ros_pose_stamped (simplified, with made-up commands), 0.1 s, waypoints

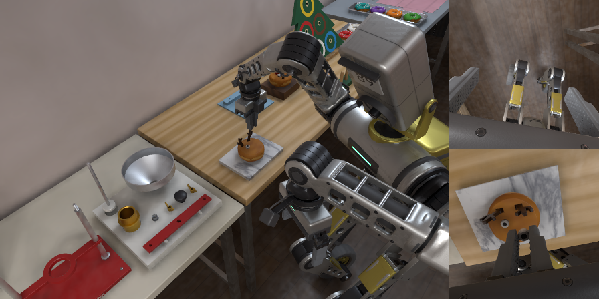R 247 -395 135, 0 -1 -100, -90 -44 0, 14. L 374 153 281, 0 0 -100, 0 -100 0, 110. Base. Camera 610 499 909, -20 -71 -67, -93 35 -9
right_pose: {position: {x: 0.2471, y: -0.3954, z: 0.1348}, orientation: {x: 0.849, y: -0.528, z: 0.002, w: 0.003}}
right_gripper: {position: 0.0144}
left_pose: {position: {x: 0.3737, y: 0.1534, z: 0.2815}, orientation: {x: -1.000, y: 0.000, z: 0.000, w: 0.000}}
left_gripper: {position: 0.1100}
base: {forward: 0.0000, left: 0.0000, turn_left: 0.000}

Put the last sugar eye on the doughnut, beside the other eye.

right_pose: {position: {x: 0.2506, y: -0.3861, z: 0.1232}, orientation: {x: 0.850, y: -0.526, z: -0.002, w: 0.000}}
right_gripper: {position: 0.0125}
left_pose: {position: {x: 0.3737, y: 0.1530, z: 0.2817}, orientation: {x: -1.000, y: 0.000, z: 0.000, w: 0.000}}
base: {forward: 0.0001, left: 0.0000, turn_left: 0.001}
